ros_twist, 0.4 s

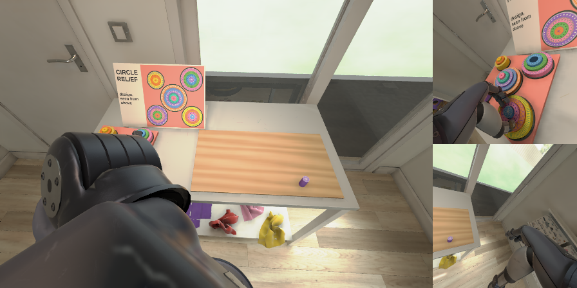R 499 -101 450, 0 0 -100, 100 0 0, 96, tips 15 -12 123, 21 106 124, 4 106 125, -13 107 122, -28 104 102. L 81 609 71, 3 0 -100, 11 -99 0, 36, tips 15 -20 125, 24 -71 126, 6 -70 125, -10 -42 58, -21 -41 52. Base. Head 49 52. Camera 100 57 712, 40 47 -79, 75 -66 0

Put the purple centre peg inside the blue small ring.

right_twist: {linear: {x: 0.000, y: 0.000, z: 0.000}, angular: {x: 0.00, y: 0.00, z: 0.00}}
right_gripper: {position: 0.096}
right_thumb: {thumb_x: 0.000, thumb_y: 0.000, thumb_z: 0.000}
right_index: {index_x: 0.000, index_y: 0.000, index_z: 0.000}
right_middle: {middle_x: 0.000, middle_y: 0.000, middle_z: 0.000}
right_ring: {ring_x: 0.000, ring_y: 0.000, ring_z: 0.000}
right_little: {little_x: 0.000, little_y: 0.000, little_z: 0.000}
left_twist: {linear: {x: 0.010, y: -0.002, z: 0.031}, angular: {x: 0.01, y: 0.01, z: -0.03}}
left_gripper: {position: 0.041}
left_thumb: {thumb_x: -0.001, thumb_y: -0.006, thumb_z: 0.001}
left_index: {index_x: 0.000, index_y: 0.001, index_z: 0.000}
left_middle: {middle_x: 0.000, middle_y: 0.000, middle_z: 0.000}
left_ring: {ring_x: 0.000, ring_y: 0.001, ring_z: 0.012}
left_little: {little_x: 0.001, little_y: 0.002, little_z: 0.008}
cmd_vel: {linear: {x: 0.000, y: 0.000}, angular: {z: 0.000}}
head: {pan: 0.00, tilt: 0.00}
